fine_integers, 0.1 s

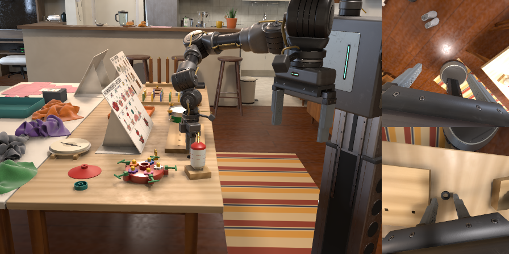R 341 -433 37, 0 0 -100, 23 97 0, 38. L 544 295 369, 0 0 -100, 0 -100 0, 110. Base. Camera 1104 793 597, -50 -81 -31, -85 52 2
34120,-43292,3650,3578,31202,-19,3778,54383,29514,36934,31408,1,-13,11000,0,0,0

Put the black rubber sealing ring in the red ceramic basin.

34127,-43233,2306,3576,31203,-22,3778,54374,29510,36935,31406,-1,-17,11000,3,-1,3
